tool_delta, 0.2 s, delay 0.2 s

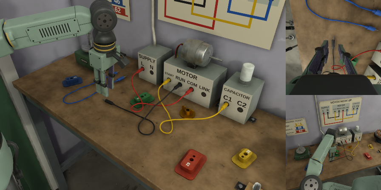R -133 478 672, -8 99 6, 57 0 82, 30. Base. Camera 549, -2 61 79, 100 3 0

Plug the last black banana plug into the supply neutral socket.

R482500535500500502500 B500500500
